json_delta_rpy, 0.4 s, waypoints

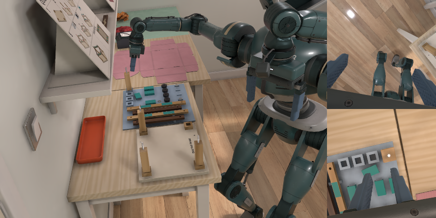R 269 -662 154, 21 -14 -97, -57 -82 0, 32. L 450 214 398, 0 0 -100, 0 -100 0, 110. Base. Camera 1051 571 840, -51 -66 -55, -76 65 -8

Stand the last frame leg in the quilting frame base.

{"right": {"position": {"x": -9.4, "y": -16.9, "z": -1.8}, "rotation": {"roll": -0.3, "pitch": 0.0, "yaw": -0.1}}, "left": {"position": {"x": 0.1, "y": 0.2, "z": 0.1}}, "base": {"forward": -0.1, "left": 0.1, "turn_left": 0.0}}
